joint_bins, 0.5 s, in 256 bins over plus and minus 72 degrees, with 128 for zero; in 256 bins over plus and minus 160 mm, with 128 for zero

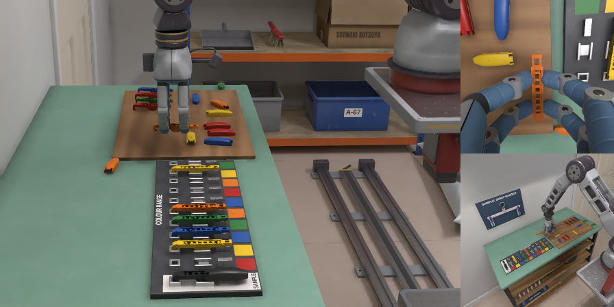R joints -11 40 108 0 33 -77, 791 101 65, -2 0 -100, 4 100 0, 7, tips 18 -11 147, 18 12 146, -18 12 146, -18 -11 146. Torso joints 434. Base. Camera 798 1325 511, -8 -92 -38, -100 8 2

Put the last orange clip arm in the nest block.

107 131 124 130 130 144 0 128 128 128 128 128 128 128 128 128 128 128 128 128 128 128 128
